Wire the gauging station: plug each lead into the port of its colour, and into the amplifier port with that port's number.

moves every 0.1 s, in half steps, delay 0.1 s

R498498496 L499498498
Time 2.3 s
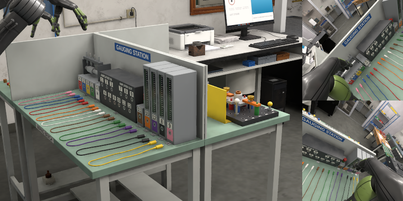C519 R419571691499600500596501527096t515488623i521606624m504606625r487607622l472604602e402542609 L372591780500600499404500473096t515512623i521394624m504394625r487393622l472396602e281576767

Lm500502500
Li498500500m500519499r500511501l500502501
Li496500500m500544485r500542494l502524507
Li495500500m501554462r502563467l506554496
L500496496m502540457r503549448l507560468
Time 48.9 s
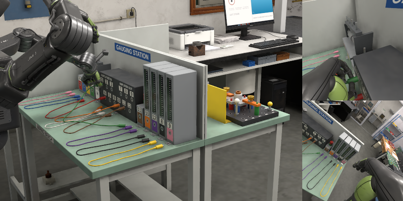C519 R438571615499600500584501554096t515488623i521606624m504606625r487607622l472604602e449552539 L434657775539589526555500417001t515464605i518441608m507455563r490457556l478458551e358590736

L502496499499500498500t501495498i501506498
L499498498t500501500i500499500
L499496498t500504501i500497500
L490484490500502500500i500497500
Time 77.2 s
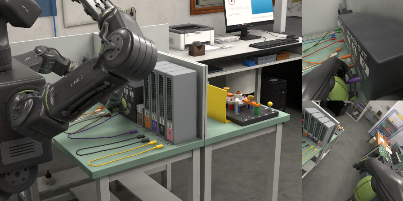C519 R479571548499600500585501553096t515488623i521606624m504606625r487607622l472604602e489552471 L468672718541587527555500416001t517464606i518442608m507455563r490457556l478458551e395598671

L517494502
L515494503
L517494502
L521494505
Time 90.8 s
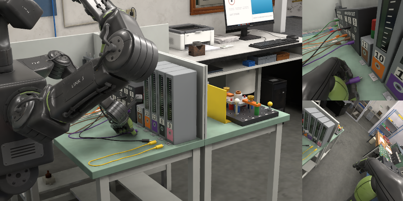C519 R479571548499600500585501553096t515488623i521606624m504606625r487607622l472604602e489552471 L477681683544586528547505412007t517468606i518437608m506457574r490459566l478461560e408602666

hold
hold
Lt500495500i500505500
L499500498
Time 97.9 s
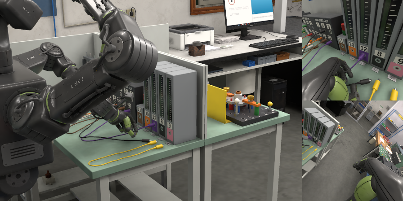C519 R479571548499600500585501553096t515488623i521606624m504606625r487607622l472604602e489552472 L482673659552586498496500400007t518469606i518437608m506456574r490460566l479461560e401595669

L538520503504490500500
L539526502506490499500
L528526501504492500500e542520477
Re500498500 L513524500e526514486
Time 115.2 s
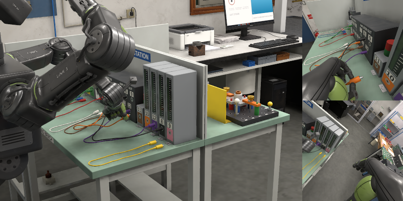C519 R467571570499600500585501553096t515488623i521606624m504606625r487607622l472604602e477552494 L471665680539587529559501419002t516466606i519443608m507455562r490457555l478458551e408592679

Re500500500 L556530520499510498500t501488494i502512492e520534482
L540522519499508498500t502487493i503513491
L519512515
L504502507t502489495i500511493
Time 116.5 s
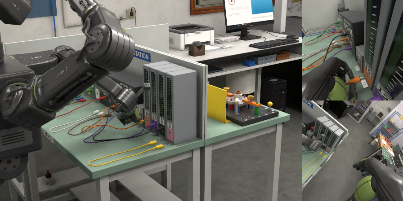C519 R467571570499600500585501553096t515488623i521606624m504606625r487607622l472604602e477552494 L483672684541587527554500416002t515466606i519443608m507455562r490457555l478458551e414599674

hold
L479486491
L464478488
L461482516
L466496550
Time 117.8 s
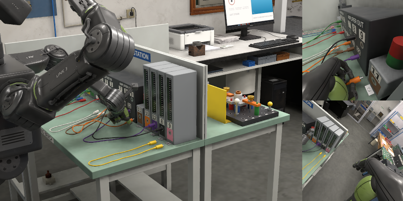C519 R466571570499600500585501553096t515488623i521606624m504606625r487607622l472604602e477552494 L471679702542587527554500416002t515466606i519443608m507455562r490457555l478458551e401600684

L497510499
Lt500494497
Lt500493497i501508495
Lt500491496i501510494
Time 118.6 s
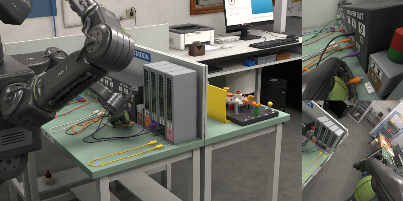C519 R467571570499600500585501553096t515488623i521606624m504606625r487607622l472604602e477552494 L471681702543586527554500416002t516466606i519443608m507455562r490457555l478458551e402602683

Li500496500
Lt500503500
hold
hold
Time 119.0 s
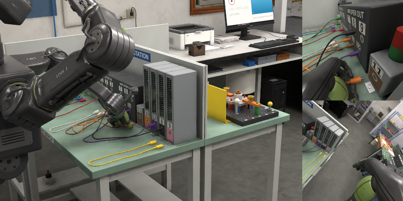C519 R467571570499600500585501553096t515488623i521606624m504606625r487607622l472604602e477552494 L471682702543586527554500416007t516469606i519439608m507455562r490457555l478458551e402602684

hold
hold
Lt499501500
hold
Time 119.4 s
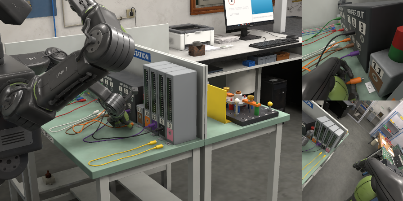C519 R466571570499600500585501553096t515488623i521606624m504606625r487607622l472604602e477552494 L471682702543586527554500416008t516470606i519439608m507455562r490457555l478458551e402602684

hold
hold
L502498499t502499501i500502500m500501505r500502504l501502504
L504498498t502496501i500505500m500502512r500502511l501503509
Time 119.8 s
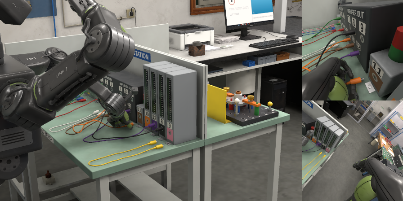C519 R466571570499600500585501553096t515488623i521606624m504606625r487607622l472604602e477552494 L471682702543586527554500416009t515470606i519439608m507455562r490457555l478458551e402602684

Li500505500
L501498497t501495500i500505500
L499498498t501498498i500503498r500500501
Lt501492496i501508495m500500498r500500498l500500498
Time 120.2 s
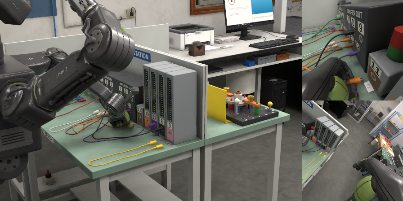C519 R467571570499600500585501553096t515488623i521606624m504606625r487607622l472604602e477552494 L472682702542586527554500416003t517467607i519442609m507457574r490459566l479461559e402602683

L497490499t502487493i503513492m500500497r500500497l501500497
L497478499t502486493m500500497r500500497
L496462493i503513493m500500497r500500497l501499497
L496452480t501488494i502511494m500500497r500500497
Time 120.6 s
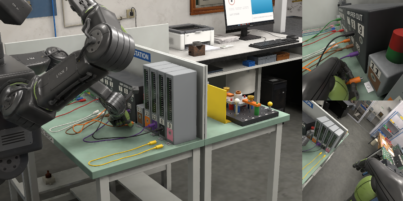C519 R467571570499600500585501553096t515488623i521606624m504606625r487607622l472604602e477552494 L472681702542586527554500416002t518467606i519444607m507457572r490460564l479461557e402601683

L507458453498500501500t501492496i502508496m500500497r500500497l500500498
R497498499 L522468427t500493497i501506497m500500497r500499497l500500498
L533478417499500503500m500500497l500499498
L538486427i501507497m500500497r500499497l500499498
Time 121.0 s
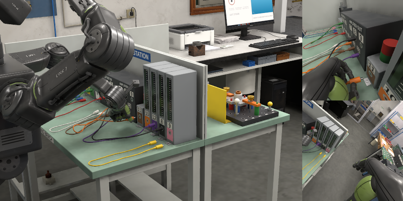C519 R466571570499600500585501553096t515488623i521606624m504606625r487607622l472604602e477552494 L473672693542587526553499415002t518467607i519444608m507457567r490459560l479460554e404597682

L540502460m500500497l500499498
L536514495
L520510507m500499498r500499499l500499499
L505502504
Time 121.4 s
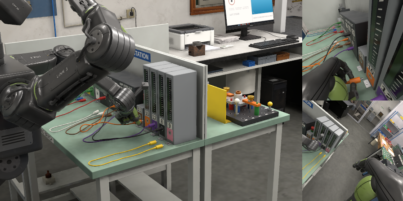C519 R467571570499600500585501553096t515488623i521606624m504606625r487607622l472604602e477552494 L481671683541587526554500416002t517466607i519443608m507457564r490459557l478459552e413599675

Li501508496m500499499r500499499
hold
hold
L504498503500492500500
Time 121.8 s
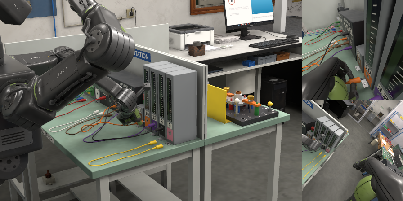C519 R466571570499600500585501553096t515488623i521606624m504606625r487607622l472604602e477552494 L483672684541587526554500416002t517467607i518443608m507455562r490458556l478458551e414599675

L507498505500486500500
L508498507502484499500
L507498505501486497500
L507498505501490497500
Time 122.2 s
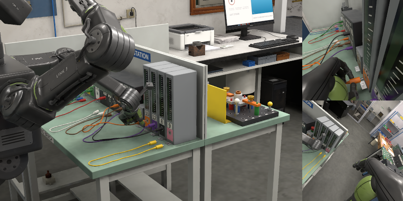C519 R467571570499600500585501553096t515488623i521606624m504606625r487607622l472604602e477552494 L484672685539587529560500420002t517467607i518443608m507455562r490457556l478458551e416601672

L507498505
L508498507503500496500
L508498507
L505496504503500496500t502492496
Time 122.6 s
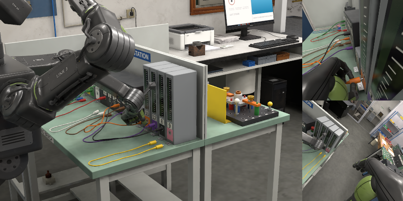C519 R466571570499600500585501553096t515488623i521606624m504606625r487607622l472604602e477552494 L486673686539586532564500423002t517466607i518443608m507455562r490457556l478458551e418602670

Lt503491496i502510495
Lt503489495i502511494
Lt503488494i502512493
Lt503486493i503514492
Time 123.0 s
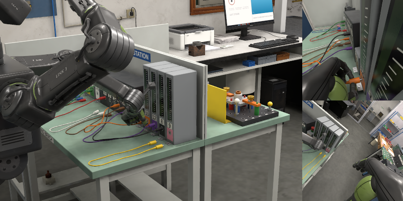C519 R466571570499600500585501553096t515488623i521606624m504606625r487607622l472604602e477552494 L486673686540586533564500423002t516466607i518443608m507455562r490457556l478458551e418602670

L506496506
L509496504
hold
hold
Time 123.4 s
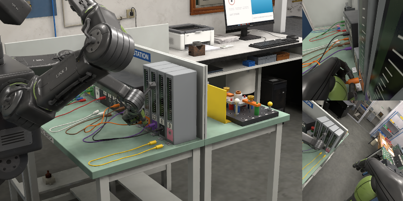C519 R466571570499600500585501553096t515488623i521606624m504606625r487607622l472604602e477552494 L487673687540586533564500423002t514466606i519444608m507455562r490457556l478458551e418602670

hold
L505496504501500497500
L508496507503500494500
L510496506
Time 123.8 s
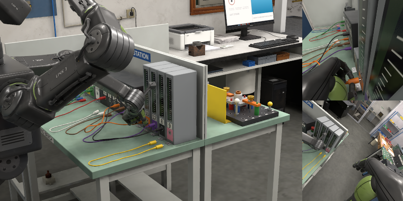C519 R466571570499600500585501553096t515488623i521606624m504606625r487607622l472604602e477552494 L487672687541585533564499423002t514466606i518444608m507455562r490457556l478458551e418602670

L511496508503502496500
hold
hold
hold
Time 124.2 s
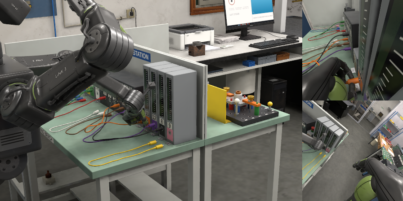C519 R466571570499600500585501553096t515488623i521606624m504606625r487607622l472604602e477552494 L488672687543584534564499423001t514466606i518443608m507455562r490457556l478458551e418603669

L502496504t505486493
L498496501500500500500t505489494i502511493m500500502r500500501l500500501
L497498499t504495497i501504496m500501506r500501502l500500503
L497498499500502500500t504501500i500496499m500501509r500502505l501502504
L496500500499508503500t503503501i499494500m499499507r500502508l501502506
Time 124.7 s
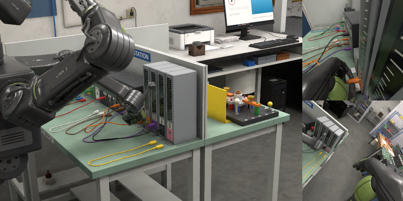C519 R467571570499600500585501553096t515488623i521606624m504606625r487607622l472604602e477552494 L488672687543584534563499423001t515466606i518443608m507456565r490458557l478458552e418602670

L493500499497514504500t502504501m500500502r500501507l501502505
L491502496497516504500m500500502l500501504
L491502496497514504500t500501500m500500502r500500502
L495500498499510503500
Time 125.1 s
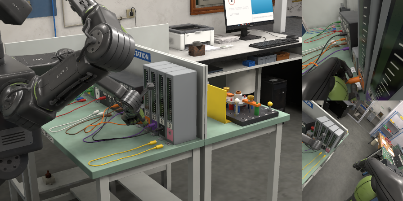C519 R467571570499600500585501553096t515488623i521606624m504606625r487607622l472604602e477552494 L487673686543585530558500418007t517469607i518437608m506456571r490460565l479461558e416601672

Lt500499500i500501500m500500502
L497498499
hold
Lt500495500i501506500
L498496501
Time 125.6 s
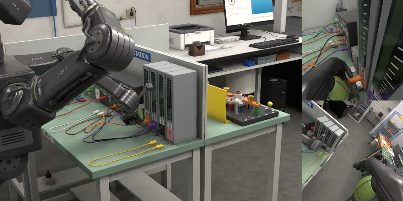C519 R467571570499600500585501553096t515488623i521606624m504606625r487607622l472604602e477552494 L487673686544586527553500415007t518469607i518437608m506456574r490460566l478461560e415601673

L499496503500498500500i500503500
L499496503t500500498i500503498
Lt501495496i501508495m500500498r500499498l501500498
Lt502490494i503512493m500500497r500500497
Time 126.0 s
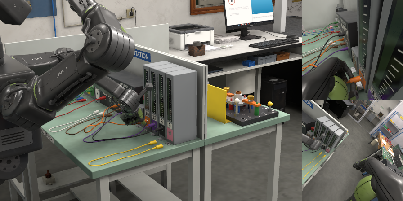C519 R466571570499600500585501553096t515488623i521606624m504606625r487607622l472604602e477552494 L486673686543586528554500416003t517466607i518440609m507456574r490460566l478461560e415601673

Lt502487494i503513493m500500497r500500497l501499497
Lm500500497r500500497
Lt501488494i499513492m500500497r500500497l501500498
Lt502487493m500500497r500500497l500500498
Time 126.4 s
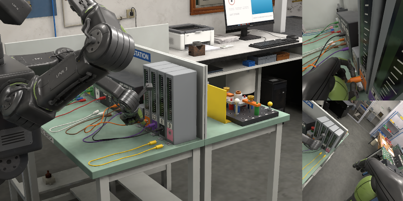C519 R466571570499600500585501553096t515488623i521606624m504606625r487607622l472604602e477552494 L486673687543586528554500416001t517465606i527442609m507456570r490460563l479460556e415601673

Lm500500497r500500497l500500498
hold
Li503514492m500500497r500499497l500499498
hold
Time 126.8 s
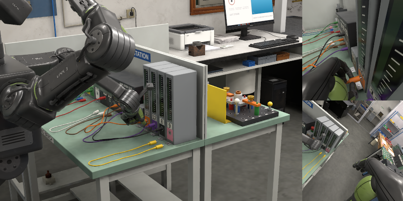C519 R467571570499600500585501553096t515488623i521606624m504606625r487607622l472604602e477552494 L487673686543586528554500416001t516465605i518442608m507456567r490460559l479460554e415601673

L496498500m500500497l500499498
Lm500499498r499499499
L496498500
hold
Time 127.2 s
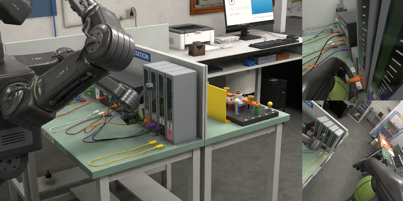C519 R467571570499600500585501553096t515488623i521606624m504606625r487607622l472604602e477552494 L487673686543586528554500416001t516465605i518443608m507456563r490458557l478459552e415600673

Lr500499499l500499499
L498498501t503482490i504518488
L501498502t503481489
L505498502t504481489i504519487
L509498504
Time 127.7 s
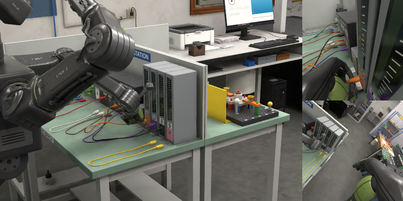C519 R466571570499600500585501553096t515488623i521606624m504606625r487607622l472604602e477552494 L487673686543586528554500416001t516465605i519443608m507455563r490457556l478458551e415601673

L510498506
L514496509
L516496509
L519496510
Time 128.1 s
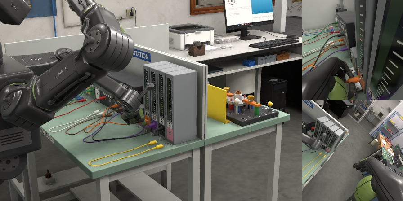C519 R466571570499600500585501553096t515488623i521606624m504606625r487607622l472604602e477552494 L487673687543586528554500416000t514464605i519443608m507455563r490457556l478458551e416601672

hold
L517494507
L517494507
hold
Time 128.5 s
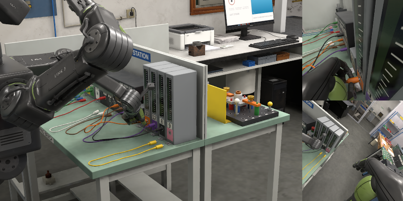C519 R466571570499600500585501553096t515488623i521606624m504606625r487607622l472604602e477552494 L488673687543586528554500416000t513464604i519443607m507455563r490457556l478458551e416601672

hold
L509496500
L503498496
L505498497499502498500
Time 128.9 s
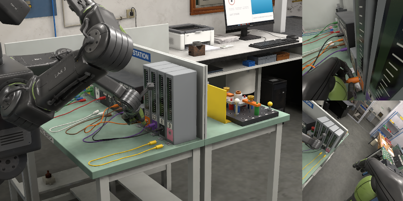C519 R466571570499600500585501553096t515488623i521606624m504606625r487607622l472604602e477552494 L487673687543586528554500416000t514464605i519443607m507455563r490457556l478458551e416601672

L509496500
L513494502494500494500
L516494505488500490500
L519494506487502489500
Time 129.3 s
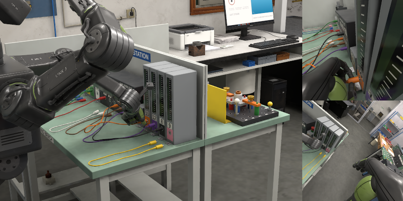C519 R466571570499600500585501553096t515488623i521606624m504606625r487607622l472604602e477552494 L488673687545585526554496416000t514464605i519443607m507455563r490457556l478458551e415601673

L520494507491502491500
L523492508502502499500
L525492509515502508500
L524492507523502513500
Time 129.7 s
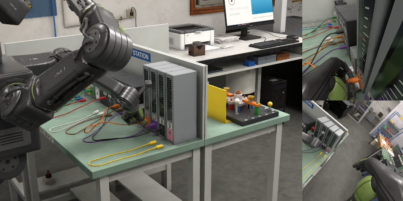C519 R465570570499600500585501553096t515488623i521606624m504606625r487607622l472604602e477552494 L488673687547585523554493416000t512464604i519443607m507455563r490457556l478458551e414601674

L523492508524502515500
L523492508519500510500
L521492509512500505500
L520494507499502498500
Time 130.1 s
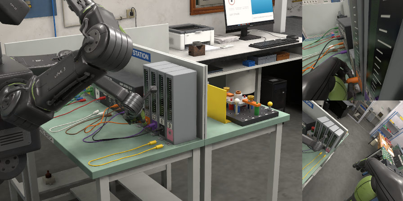C519 R466570570499600500585501553096t515488623i521606624m504606625r487607622l472604602e477552494 L488673688539585536554510417000t512464604i519443607m507455563r490457556l478458551e419602669

L518494508489502492500
L518494508487502489500
L518494508488502490500
hold
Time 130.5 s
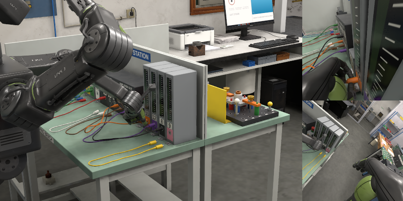C519 R466570570499600500585501553096t515488623i521606624m504606625r487607622l472604602e477552494 L489673688542585531554504416000t512464604i519443607m507455563r490457556l478458551e418602670

hold
L510498502
L504498498498502496500
L504500500492502493500
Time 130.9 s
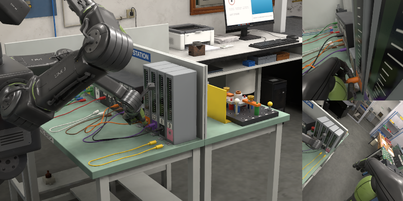C519 R466571570499600500585501553096t515488623i521606624m504606625r487607622l472604602e477552494 L488673687544585529554500416000t513464605i519443607m507455563r490457556l478458551e417602672

L510498502486502491500
L512494505486502491500
L515494508489502492500
L518494508502502499500
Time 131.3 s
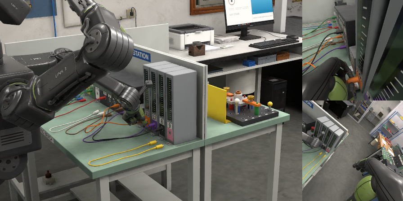C519 R466571570499600500585501553096t515488623i521606624m504606625r487607622l472604602e477552494 L489673687549585522554491416000t513464605i519443607m507455563r490457556l478458551e414601674

L521492509515502508500
L521492509524502512500
L519492510525502514500
L519492510519502510500
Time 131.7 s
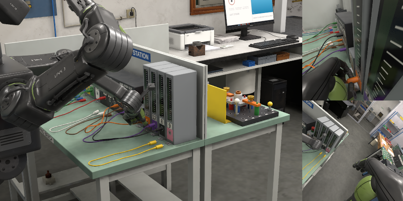C519 R466570570499600500585501553096t515488623i521606624m504606625r487607622l472604602e477552494 L489673688543585531554504416000t513464604i519442607m507455563r490457556l478458551e417602671

hold
L516492509499502498500
L516494509492502493500
L516494509488500490500
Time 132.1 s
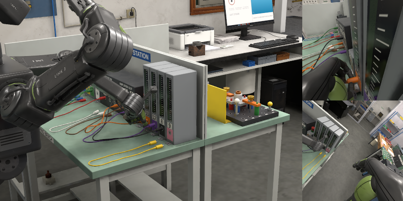C519 R466571570499600500585501553096t515488623i521606624m504606625r487607622l472604602e477552494 L489673688541585534554508416000t513464604i519442607m507455563r490457556l478458551e419603669

L516494509488502490500
L516494509493502495500
hold
L518494508499502498500
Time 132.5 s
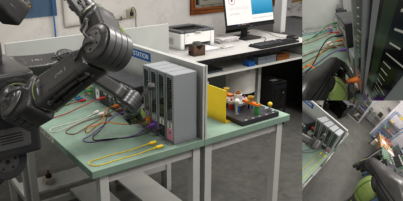C519 R466570570499600500585501553096t515488623i521606624m504606625r487607622l472604602e477552494 L489673688544585529554500416000t513464604i519442607m507455563r490457556l478458551e417602671

hold
L516494509t507482491i504519489
L507496505500500500500t506488494i503513492m500500502r500501502l500501501
L498498501t505498500i500502498m500501507r500502507l501502505
L496498500t504506503i499494500m500500508r500502506l501502507
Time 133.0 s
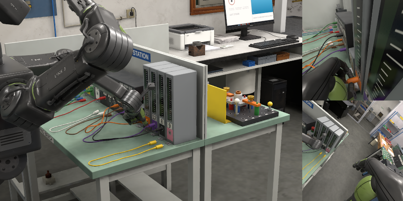C519 R466571570499600500585501553096t515488623i521606624m504606625r487607622l472604602e477552494 L489673688545585529554500416000t513464605i518442607m507455563r490457556l478458551e417602672

L496496500t504508503i499493500m500500504l501502506
L486484494t503507503i499493501m500500502r500500503l500501504
L469470485498502501500t501502499i500497500m500500502r500500504
Re500500500 L445458486498508501500m500501504e464458535
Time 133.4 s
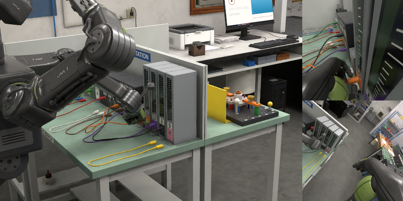C519 R467571570499600500585501553096t515488623i521606624m504606625r487607622l472604602e477552494 L488672687544585529554500416012t518472608i518435607m507456570r490460563l479461558e416600673

L428456493498512501500i500501500r500500502
L413460503499514503500
L412464509499516503500
L423470509498512501500
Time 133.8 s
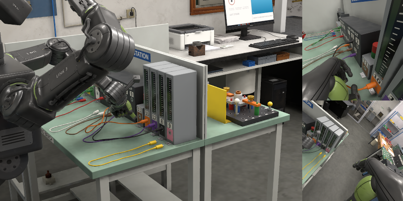C519 R466571570499600500585501553096t515488623i521606624m504606625r487607622l472604602e477552494 L474663685546585525547500412011t518472606i518435608m507457574r490460566l478461559e404591682

L445480507498508501500
L472490503
L491496500
hold
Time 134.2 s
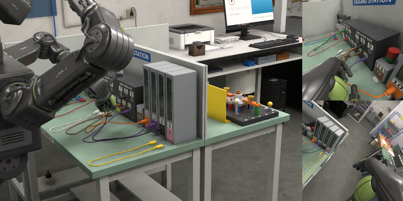C519 R466571570499600500585501553096t515488623i521606624m504606625r487607622l472604602e477552494 L462659687547586521541500409011t518471606i517435608m507457574r490460566l478461559e392587689

hold
hold
hold
L500496500
